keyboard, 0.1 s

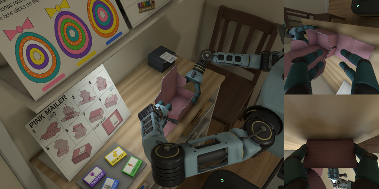R 207 1031 956, -48 58 -66, 81 0 -59, 101, tips 18 -63 130, 19 55 132, -19 54 132, -19 -65 130. L 90 970 786, 30 73 61, -33 68 -65, 41, tips 18 29 131, 19 -28 131, -19 -28 131, -19 29 131. Base. Camera 1066, 0 73 68, 100 1 0

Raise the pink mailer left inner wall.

R> x15 L> a10 f5 s11 i2 q4 l1
